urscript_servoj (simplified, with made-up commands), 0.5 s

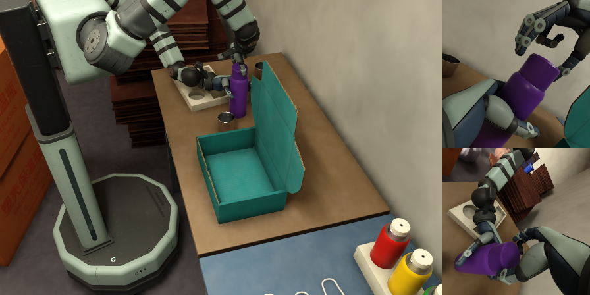R joints 138 15 -2 111 -29 -13 -81, 487 -154 930, 16 -3 -99, 25 97 1, 62, tips 12 2 104, 21 76 106, 6 77 106, -8 34 50. L joints 63 3 49 73 -53 23 -19, 486 -180 845, 5 -100 -4, -100 -5 -2, 76, tips 12 4 104, 18 -86 105, 3 -82 105, -11 -83 102. Torso joints 715. Base. Camera -126 -1094 1673, 36 61 -71, 87 -50 1
right: servoj([2.4148, 0.2544, -0.0385, 1.9426, -0.5041, -0.2341, -1.4088])
right: rq_move(59)
right: set_thumb([0.012, 0.002, 0.104])
right: set_index([0.021, 0.076, 0.106])
right: set_middle([0.006, 0.077, 0.106])
right: set_ring([-0.008, 0.034, 0.050])
left: servoj([1.1000, 0.0595, 0.8610, 1.2775, -0.9169, 0.3998, -0.3230])
left: rq_move(16)
left: set_thumb([0.012, 0.004, 0.104])
left: set_index([0.018, -0.086, 0.105])
left: set_middle([0.003, -0.082, 0.105])
left: set_ring([-0.011, -0.083, 0.102])
set_torso([0.715])
set_base([0.000, 0.000, 0.0000])

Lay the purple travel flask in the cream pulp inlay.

right: rq_move(14)
right: set_thumb([0.013, -0.004, 0.104])
right: set_index([0.020, 0.083, 0.105])
right: set_middle([0.006, 0.085, 0.105])
right: set_ring([-0.008, 0.034, 0.055])
left: rq_move(20)
left: set_index([0.018, -0.083, 0.105])
left: set_middle([0.004, -0.082, 0.105])
set_base([0.000, 0.000, -0.0001])
